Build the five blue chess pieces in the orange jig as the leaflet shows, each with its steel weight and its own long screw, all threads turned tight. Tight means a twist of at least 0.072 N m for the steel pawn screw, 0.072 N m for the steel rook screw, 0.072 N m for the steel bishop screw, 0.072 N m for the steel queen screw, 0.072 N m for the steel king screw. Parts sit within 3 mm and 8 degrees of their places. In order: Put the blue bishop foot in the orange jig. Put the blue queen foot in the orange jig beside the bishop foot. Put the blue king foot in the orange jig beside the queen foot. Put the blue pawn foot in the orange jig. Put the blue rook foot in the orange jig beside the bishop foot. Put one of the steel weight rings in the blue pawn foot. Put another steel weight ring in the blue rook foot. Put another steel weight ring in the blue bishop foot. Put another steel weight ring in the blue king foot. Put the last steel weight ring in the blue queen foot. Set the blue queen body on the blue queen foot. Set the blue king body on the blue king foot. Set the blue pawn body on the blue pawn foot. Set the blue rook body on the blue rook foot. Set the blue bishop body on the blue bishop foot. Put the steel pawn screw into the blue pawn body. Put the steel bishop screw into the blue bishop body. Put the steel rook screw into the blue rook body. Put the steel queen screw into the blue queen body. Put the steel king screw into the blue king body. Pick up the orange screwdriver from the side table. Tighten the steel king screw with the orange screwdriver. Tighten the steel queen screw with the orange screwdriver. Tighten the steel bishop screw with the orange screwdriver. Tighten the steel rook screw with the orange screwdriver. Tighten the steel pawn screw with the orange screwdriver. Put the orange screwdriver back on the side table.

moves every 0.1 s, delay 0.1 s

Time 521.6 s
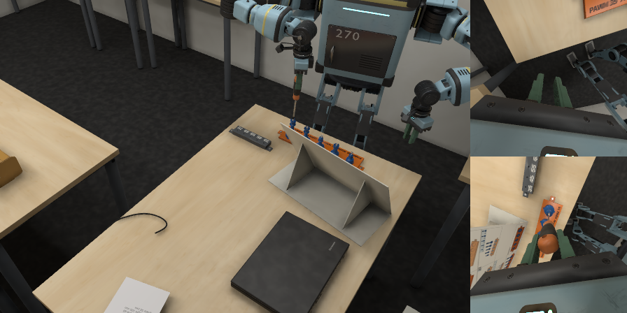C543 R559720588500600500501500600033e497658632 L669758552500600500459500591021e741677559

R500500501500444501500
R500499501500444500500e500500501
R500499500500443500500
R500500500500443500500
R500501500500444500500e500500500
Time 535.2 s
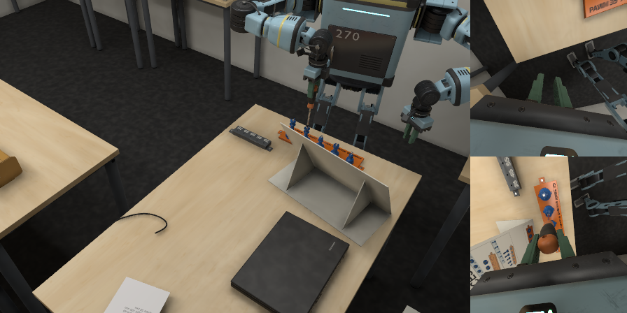C543 R572723578500600499568501573033e507664616 L669758552500600500459500591021e741678559

R499504499501554499500e500503500
R499504500501553499500e499502501
R499504500500554499500e499502501
R499504500500554500500e499503501
R499504500500553499500e499503501
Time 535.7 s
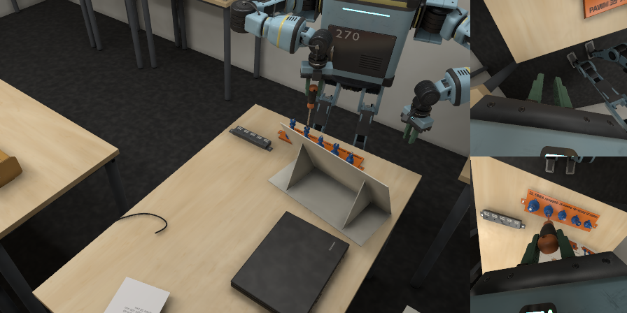C543 R572723578500600500598500480033e507664616 L669758552500600500459500591021e741678559

R499504500500553499500e499503501
R499504501500554500500e499503501
R500504501500554500500e500503501
R500503500500549499500e500502501
R500500500500527499500
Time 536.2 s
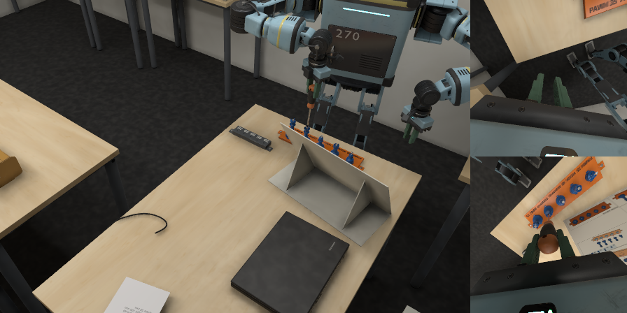C543 R572723578499600500536500407033e507664617 L669758552500600500459500591021e741677559

R499496500500500500500
R500496500500473500500
R500497499500453500500
R500499499500445500500
R501500500500444500500e501498499
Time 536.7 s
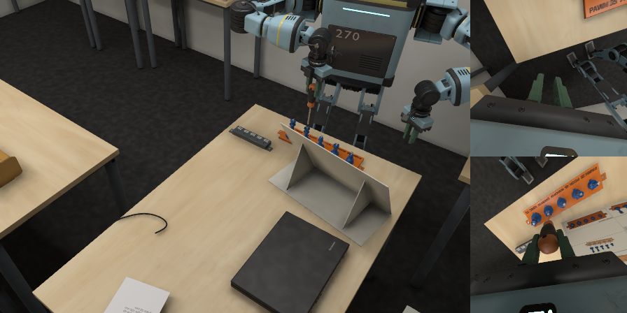C543 R572722578500600500567500425033e507664617 L669758552500600500459500591021e741677559

R501501500500444501500
R501500500500444501500
R501500500500443500500
R500500500500443500500e500498500
R500500500500444500500
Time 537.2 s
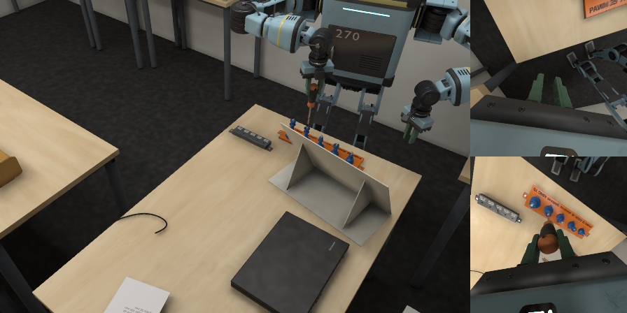C543 R572722578500600500597500524033e507665616 L669758552500600500459500591021e741677559

R501500500500444500500
R501500500500444500500
R500500501499443501500e500498500
R500500501499443501500
R500500501500444500500
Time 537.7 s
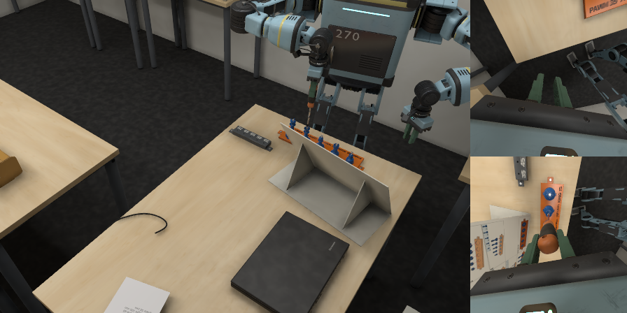C543 R572722578499600500525500597033e507664616 L669758552500600500459500591021e741677559

R500500500500444500500e500499500
R500500500500443500500
R500499501500443500500
R499499501500443500500
R499500501499444501500e500498501
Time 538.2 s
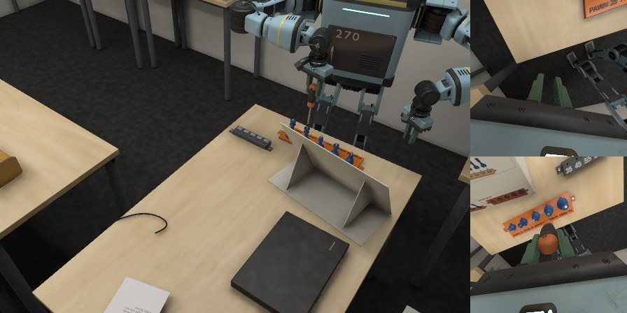C543 R572722578500600500426500567033e507664616 L669758552500600500459500591021e741678559

R499501500499444501500
R500500500500443500500
R500500500500447500500
R499500500500466500500e500498500
R499502500500486500500
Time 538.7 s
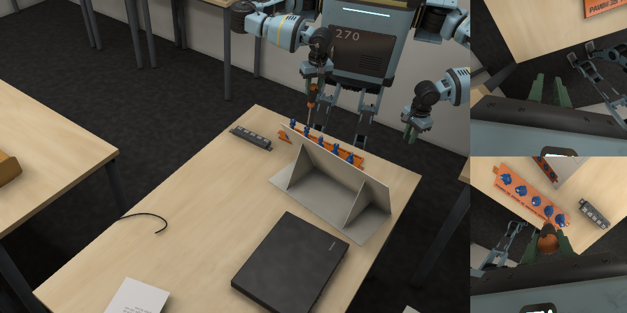C543 R572722579500600500404500473033e507665617 L669758552500600500459500591021e741677559

R500504500
R501506500
R500505500500500500500
hold
hold
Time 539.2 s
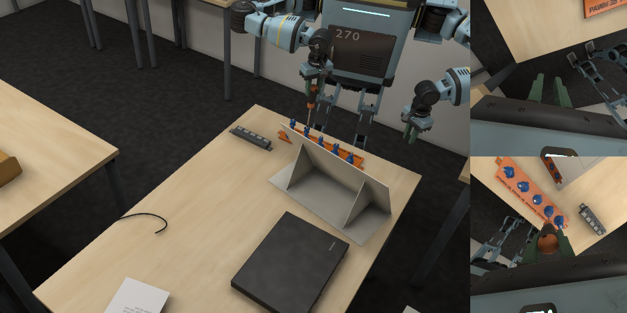C543 R572723579500600500406500466033e507664617 L669758552500600500459500591021e741677559

hold
R500504500500525500500
R500504500500549500500
R500504500500558500500e501501499
R500504500500559500500e501500499
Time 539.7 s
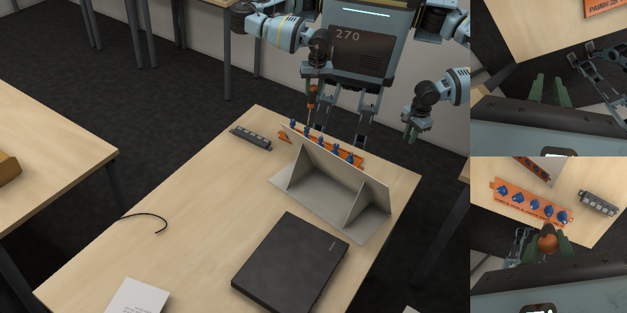C543 R572723579500600500401500513033e507665617 L669758552500600500459500591021e741678559

R500504500500559500500e501502499
R500504499500559500500e501502499
R500504499500558500500e501502499
R500504499500559500500e501503499
R500504499500559500500e500503499
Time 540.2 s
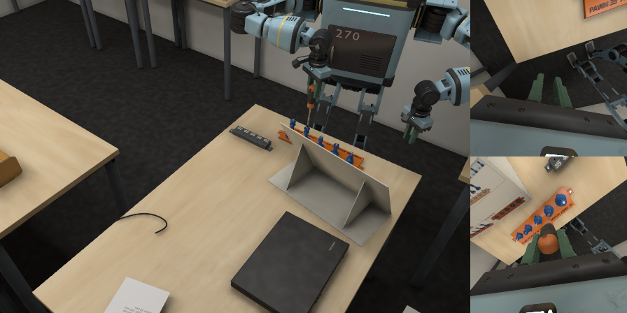C543 R572723578500600500467500594033e507665617 L669758552500600500459500591021e741677559

R500504499500558499500e500503500
R499504499500559499500e500503500
R499504500500559499500e500503500
R499504500500559500500e500503500
R499504499501559500500e500503500
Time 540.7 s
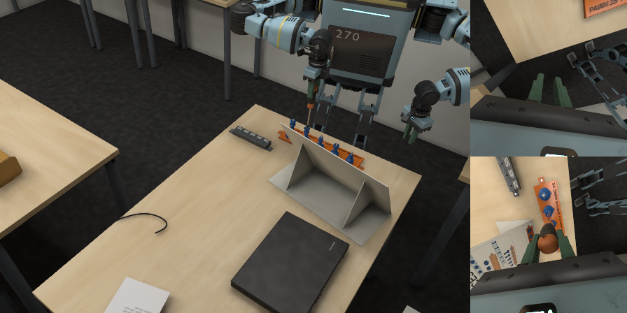C543 R572723578500600499569501572033e507666616 L669758552500600500459500591021e741678559

R499504499501559499500e500503501
R499504500500559499500e499503501
R499504501500559500500e499503501
R499504500500559500500e500503500
R499504500500559499500e500503501
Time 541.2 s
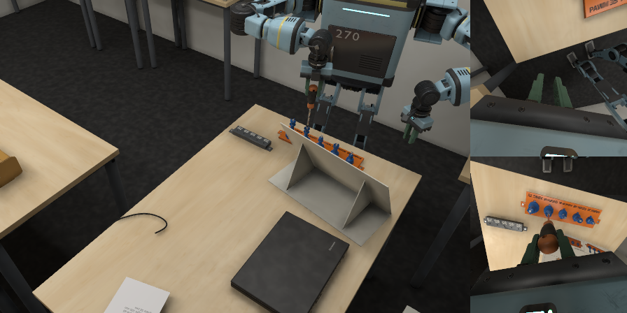C543 R572723578500600500595500470033e507666616 L669758552500600500459500591021e741678559

R499504500500559499500e499503501
R500504501500558500500e500503500
R500503501500554500500e500503501
R500500500500530500500
R499496500500501500500
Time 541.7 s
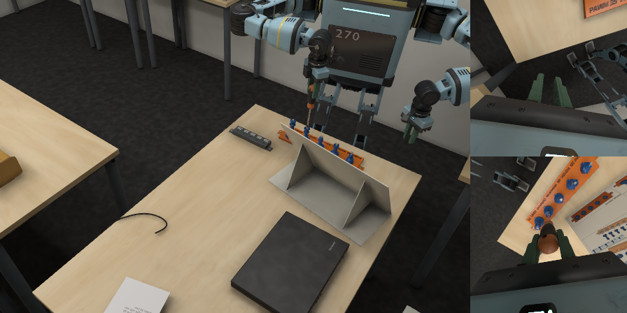C543 R572723578499600500525500403033e507667617 L669758552500600500459500591021e741677559

R500495500500473500500
R500497499500453500500
R501500499500445500500
R501500500500444500500e500497499
R500500500500444501500
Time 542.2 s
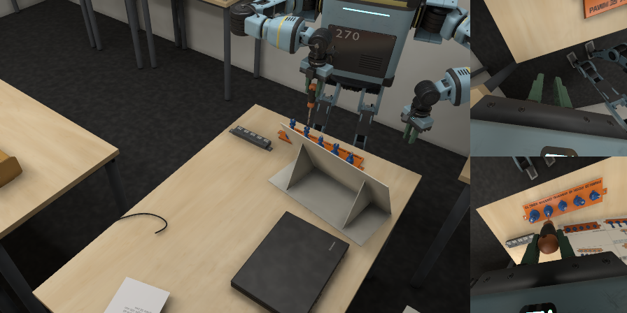C543 R572722578500600500581500442033e507667617 L669758552500600500459500591021e741677559

R500500500500444501500
R501500500500444500500
R501500500500444500500e500498500
R501500500500443500500
R501500500500443500500
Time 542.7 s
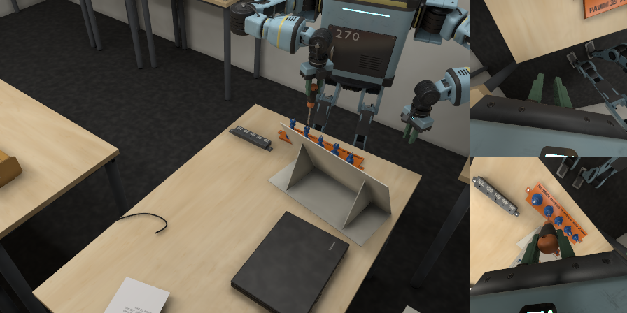C543 R572722578500600500590500544033e507666616 L669758552500600500459500591021e741677559

R500500500500444500500
R500500500499444501500e500497500
R500500501499443501500
R500500501500443500500
R500500501500444500500
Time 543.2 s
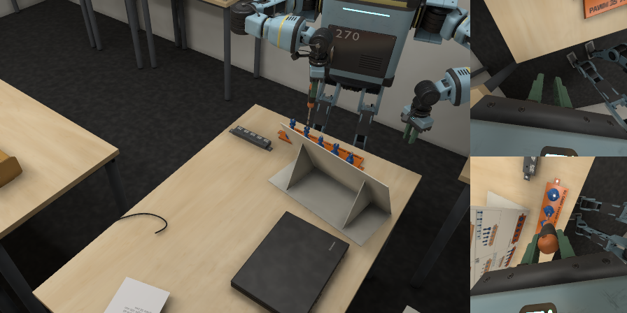C543 R572722578500600500503500600033e507666616 L669758552500600500459500591021e741677559

R500500501500444500500e500498500
R500500501500444501500
R500499500499443500500
R500499500500443500500
R499500500500444500500e500498500
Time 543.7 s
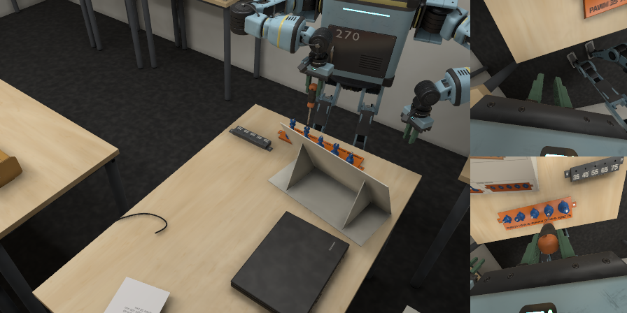C543 R572722579500600500413500549033e507666617 L669758552500600500459500591021e741677559

R499500500500444500500
R499500500499447500500
R500501500499466500500
R500502500500486500500
R500504500
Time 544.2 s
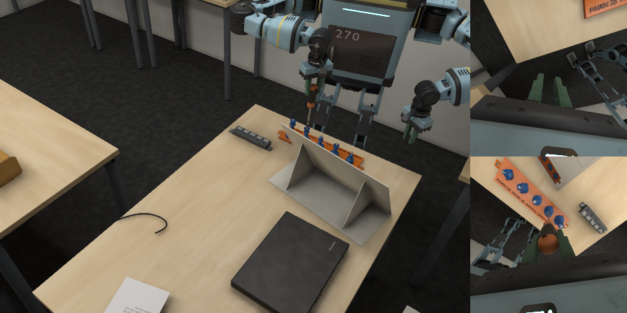C543 R572722579500600500405500468033e506666617 L669758552500600500459500591021e741678559

R500506500500499500500
R500505500
hold
hold
hold
R500504500500525500500e500499500
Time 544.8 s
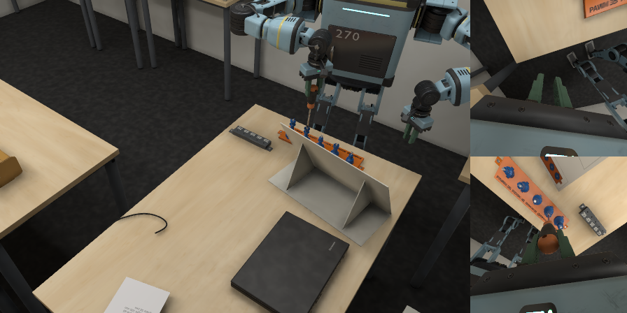C543 R572723578500600500406500466033e507667617 L669758552500600500459500591021e741678559

R500504500500550500500e501500499
R500504500500558500500e501502499
R500504500500558500500e500503500
R500504500500558499500e500503500
R500504499500559499500e500503500
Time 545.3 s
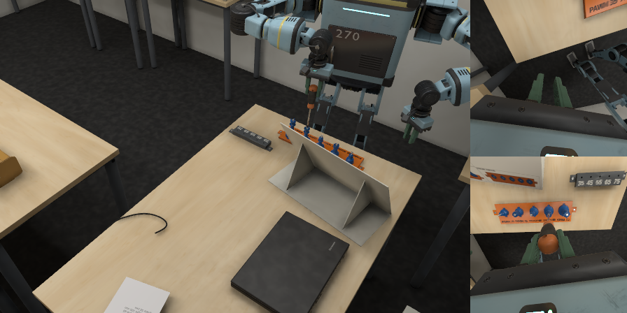C543 R572723578500600500416500554033e507666617 L669758552500600500459500591021e741677559

R500504499501559500500e501504499
R500504499501559500500e501503500
R500504500500559499500e500503500
R500504500500559499500e500503500
R500504500500559500500e500504500
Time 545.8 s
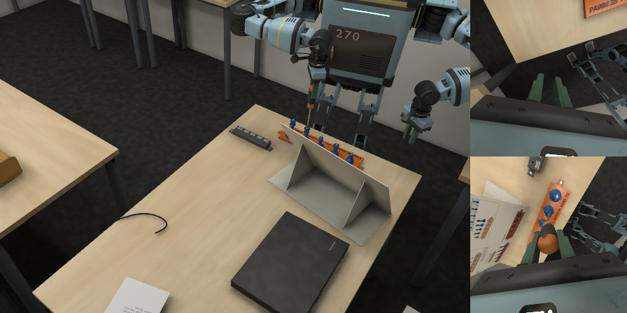C543 R572723578500600500510500599033e507667616 L669758552500600500459500591021e741677559

R500504499500559500500e500504500
R499504499500559499500e500504500
R499504499500559499500e499504501
R499504500500559499500e500504501
R499504500500559499500e500503501
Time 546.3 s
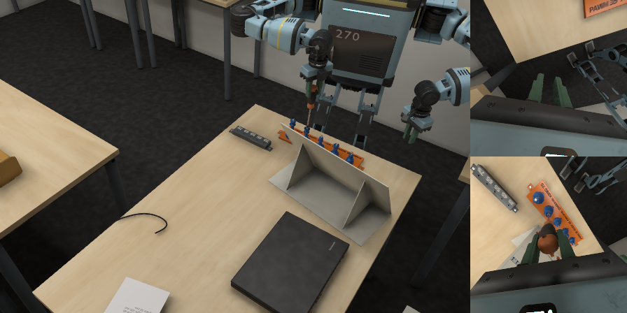C543 R572723578500600500594500535033e507668616 L669758552500600500459500591021e741678559

R499504500500559499500e500503501
R499504500500559499500e500504501
R499504500500559499500e500504501
R499504500500559499500e500504501
R499504500500559499500e500504501
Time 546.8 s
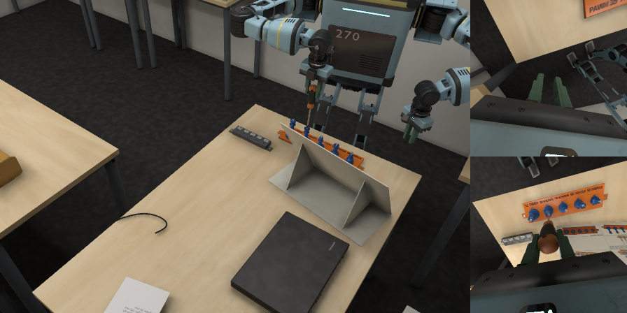C543 R572723578500600500573500432033e507669617 L669758552500600500459500591021e741678559

R499503500500554500500
R500500500500530500500
R500496500500501500500
R500495500500473500500
R500498500500453500500
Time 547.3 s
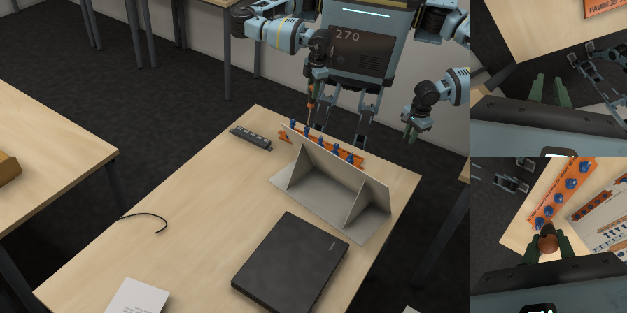C543 R572722578500600500533500405033e507669617 L669758552500600500459500591021e741678559

R500500499500445500500e500497500
R500500499499444501500
R501500500499444501500
R501500500500444500500
R500500500500443500500
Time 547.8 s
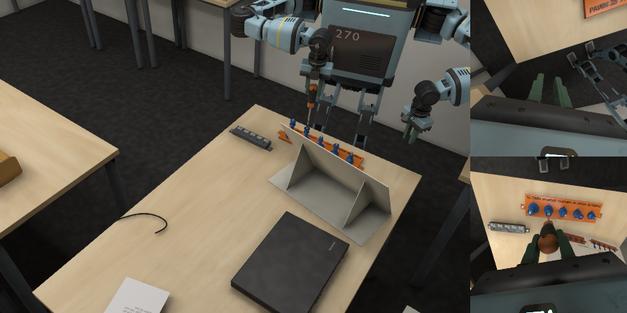C543 R572722578500600499598500481033e507669617 L669758552500600500459500591021e741677559

R500500500500444501500e500497499
R501500500500444501500
R501500500500443501500
R501500501500443500500e500498500
R501500501500443500500
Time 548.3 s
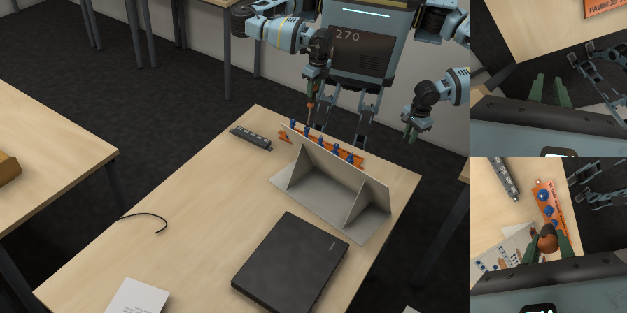C543 R572722578500600500563500578033e507668616 L669758552500600500459500591021e741678559

R500499500500444500500
R500500500500444501500
R500500501499443501500e500497501
R500500501499443500500
R499499501500444500500
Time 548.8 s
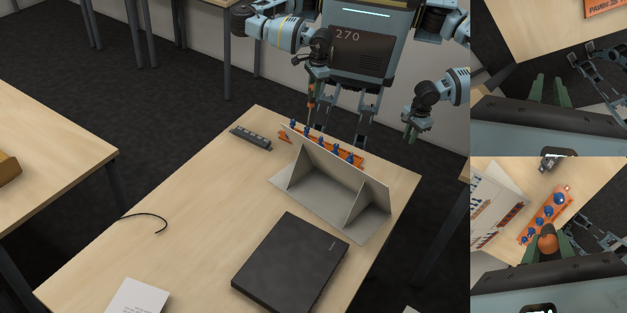C543 R572722578499600499461500592033e507668616 L669758552500600500459500591021e741677559

R499501501500444500500
R499500500500443500500e499497500
R500500500500443501500
R500499500500444501500
R499499500500447500500
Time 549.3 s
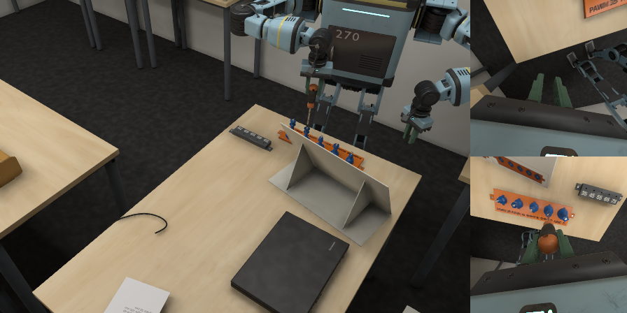C543 R572722578499600500400499509032e507667616 L669758552500600500459500591021e741678559

R499501500500466500500
R500502500500486500500
R500505500
R500507500
R500504500500500500500
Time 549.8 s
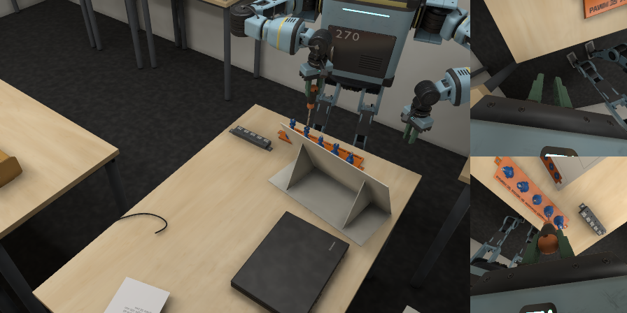C543 R572723578500600500406500467032e507668617 L669758552500600500459500591021e741678559

hold
hold
R500504500500525500500e499500501
R500504500500549499500e499500501
R500504500500557499500e500502501
R500504500500559500500e500504500
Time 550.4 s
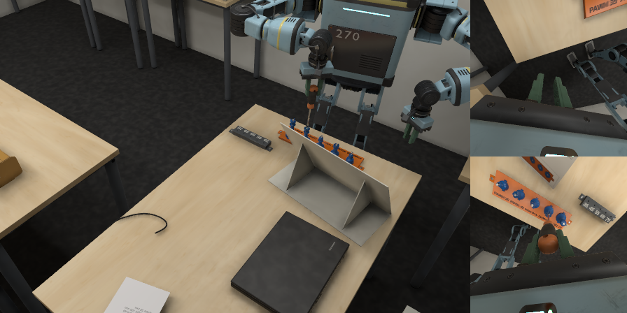C543 R572723578500600500400500502032e507667617 L669758552500600500459500591021e741678559

R500504500500559500500e500504500
R500504500500559499500e500504500
R500504499500559499500e500503500
R500504499500559500500e501503500
R500504499500559500500e501504500
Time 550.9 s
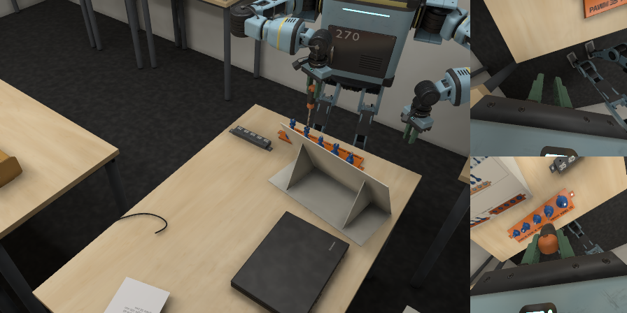C543 R572723578500600500457500590032e507668617 L669758552500600500459500591021e741678559

R500504499500559499500e500504500
R499504499500559499500e500504500
R499504499500558499500e500504500
R499504499500559499500e500504501
R499504499500559500500e500504500
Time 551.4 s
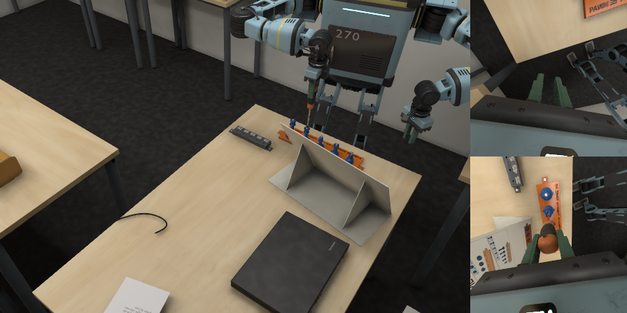C543 R572724578500600500561500579032e507669617 L669758552500600500459500591021e741678559

R499504500500559500500e500504501
R499504500500559499500e500504501
R499504500500559499500e500504501
R499504500501559499500e500505501
R499504500500559499500e500505501
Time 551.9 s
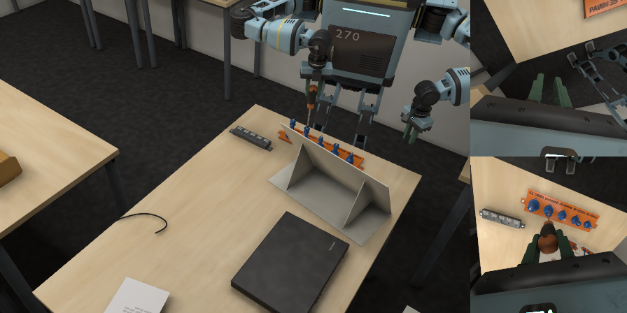C543 R572724578500600500598500481032e507671617 L669758552500600500459500591021e741678559

R499504500500559499500e500504501
R500504500500559499500e500504501
R500503500500554499500
R500500500500530500500
R500496500500501500500
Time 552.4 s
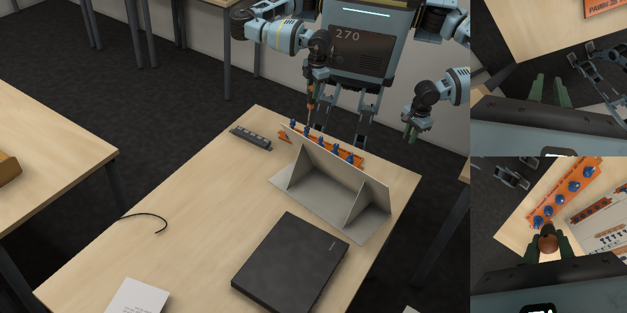C543 R572724578500600500529500404032e507672617 L669758552500600500459500591021e741677559

R500495500500473500500
R500497500500453500500
R500500499500445500500
R500500499500444500500e500496499
R501500499499444500500
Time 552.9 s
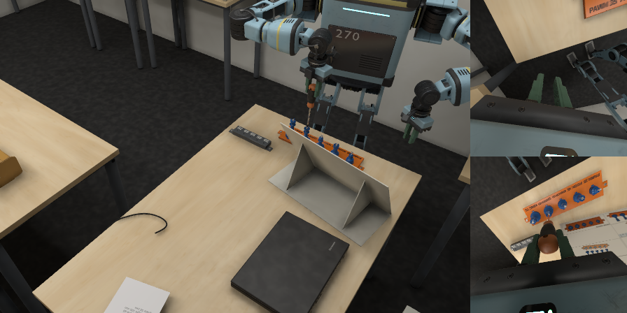C543 R572722578500600500575500434032e507672617 L669758552500600500459500591021e741677559

R501500500499444500500
R501500500500444501500
R501500500500443501500e501496499
R501500500500443501500
R500500501500444500500
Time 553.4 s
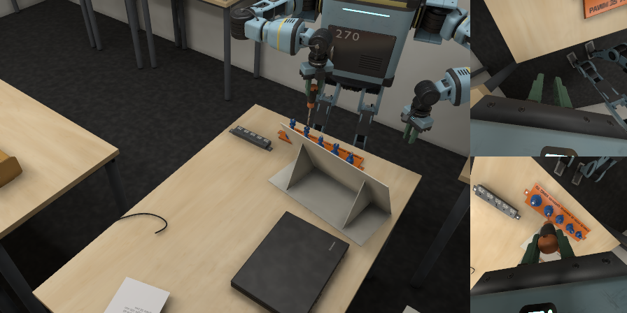C543 R572722578500600500594500534032e507670617 L669758552500600500459500591021e741677559

R500501501500444500500
R500500500499443500500
R500500500499443501500e500496499
R500500501500444501500
R500499501500444501500
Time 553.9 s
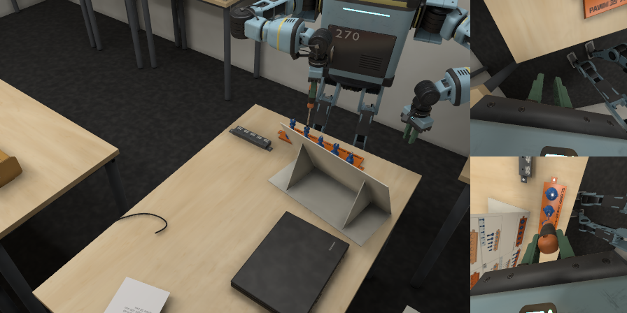C543 R572723578500600500514500599032e507670617 L669758552500600500459500591021e741677559

R500499501500443500500
R500500501500443500500e499497501
R500500500500444500500
R499500500500444500500
R499500500499444500500
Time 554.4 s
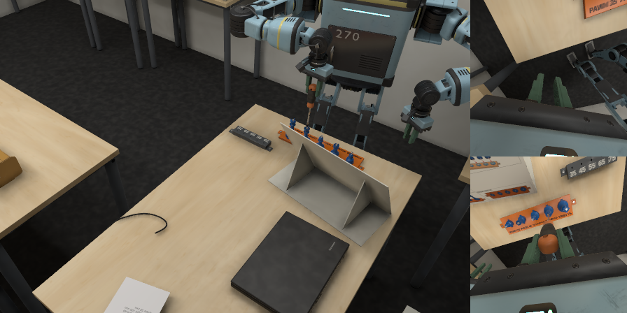C543 R572722578500600500419500559032e507668617 L669758552500600500459500591021e741677559

R499500500499444500500
R500500501500447501500e500496500
R500501500500465501500
R500501500500486500500
R500505500500496499500
